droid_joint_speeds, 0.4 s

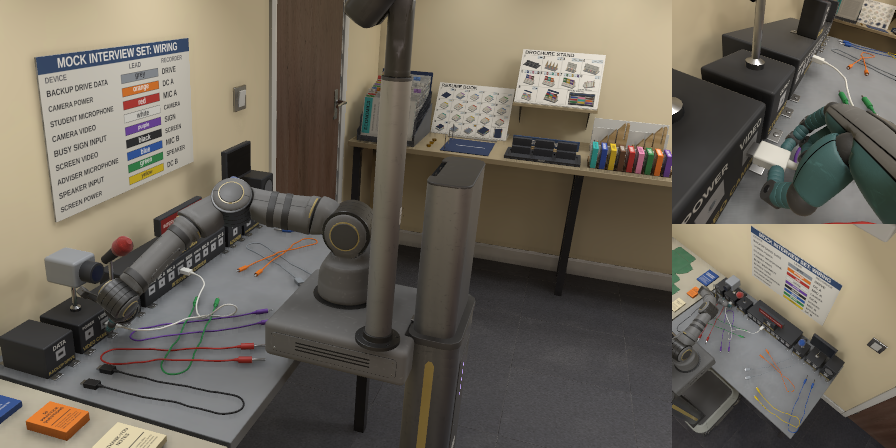R joints -6 78 51 73 79 -90 1, 555 182 33, 53 -2 -85, -3 -100 1, 8, tips 14 24 91, 15 52 93, 6 38 53. Torso joints 579. Base. Camera -336 1226 806, 31 -88 -36, -94 -34 4

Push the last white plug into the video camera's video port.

[-0.02, 0.01, 0.00, -0.05, 0.00, 0.00, -0.03, 1.00, 0.000, 0.000, 0.000, 0.000, 0.000, 0.000, 0.000, 0.000, 0.000, 0.000, 0.000, 0.000, 0.000]
